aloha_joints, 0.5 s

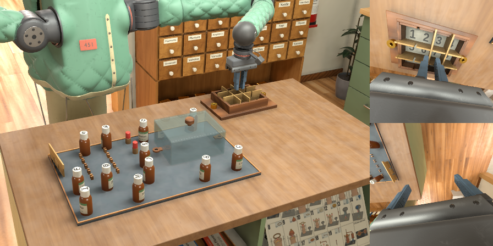R joints -1 111 10 106 113 -93 19, 597 -619 284, 0 0 -100, 0 -100 0, 110. L joints 98 78 -93 131 94 -92 -133, 555 387 85, 0 0 -100, -10 -99 0, 16. Torso joints 528. Base. Camera 1794 -727 861, -71 50 -50, 56 83 4
[1.705, 1.359, -1.631, 2.283, 1.633, -1.604, -2.320, 0.15, -0.010, 1.931, 0.181, 1.853, 1.964, -1.622, 0.327, 1.00, 0.528, 0.000, 0.000, 0.000]

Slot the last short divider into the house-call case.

[1.764, 1.226, -1.574, 2.290, 1.732, -1.661, -2.173, 0.24, -0.010, 1.932, 0.182, 1.852, 1.964, -1.623, 0.327, 1.00, 0.528, 0.000, 0.000, 0.000]
